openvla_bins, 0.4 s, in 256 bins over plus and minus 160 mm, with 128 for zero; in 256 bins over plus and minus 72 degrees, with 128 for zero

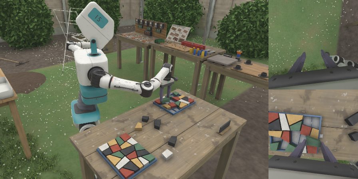R 241 68 1565, -2 89 46, -81 26 -53, 65. L -360 -233 2152, -1 88 47, 75 32 -58, 68. Base. Camera 873, 1 -88 -47

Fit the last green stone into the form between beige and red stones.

128 132 137 128 125 126 109 128 128 128 128 128 128 135 128 128 128
